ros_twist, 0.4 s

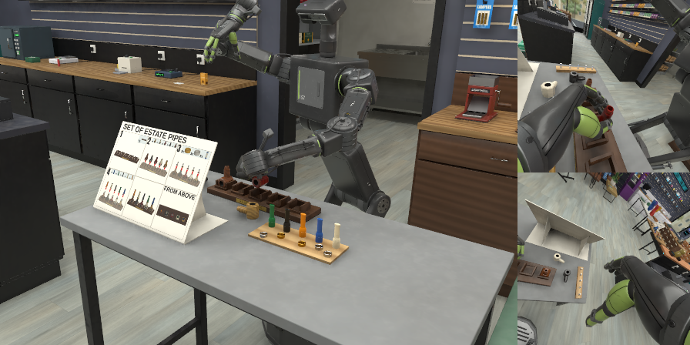R 409 -124 448, 0 0 -100, 100 0 0, 96, tips 15 -12 123, 21 106 124, 4 106 125, -13 107 122, -28 104 102. L 450 190 115, -76 -30 -57, -32 94 -6, 15, tips 16 -33 124, 24 -62 125, 6 -63 125, -10 -43 56, -22 -42 51. Base. Camera 1267 1443 642, -51 -79 -34, -84 54 1

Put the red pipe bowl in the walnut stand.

right_twist: {linear: {x: 0.000, y: 0.000, z: 0.000}, angular: {x: 0.00, y: 0.00, z: 0.00}}
right_gripper: {position: 0.096}
right_thumb: {thumb_x: 0.000, thumb_y: 0.000, thumb_z: 0.000}
right_index: {index_x: 0.000, index_y: 0.000, index_z: 0.000}
right_middle: {middle_x: 0.000, middle_y: 0.000, middle_z: 0.000}
right_ring: {ring_x: 0.000, ring_y: 0.000, ring_z: 0.000}
right_little: {little_x: 0.000, little_y: 0.000, little_z: 0.000}
left_twist: {linear: {x: 0.000, y: 0.001, z: -0.019}, angular: {x: 0.01, y: -0.01, z: -0.03}}
left_gripper: {position: 0.000}
left_thumb: {thumb_x: 0.000, thumb_y: 0.000, thumb_z: 0.000}
left_index: {index_x: 0.000, index_y: 0.000, index_z: 0.000}
left_middle: {middle_x: 0.000, middle_y: 0.000, middle_z: 0.000}
left_ring: {ring_x: 0.000, ring_y: 0.000, ring_z: 0.000}
left_little: {little_x: 0.000, little_y: 0.000, little_z: 0.000}
cmd_vel: {linear: {x: 0.000, y: 0.000}, angular: {z: 0.000}}
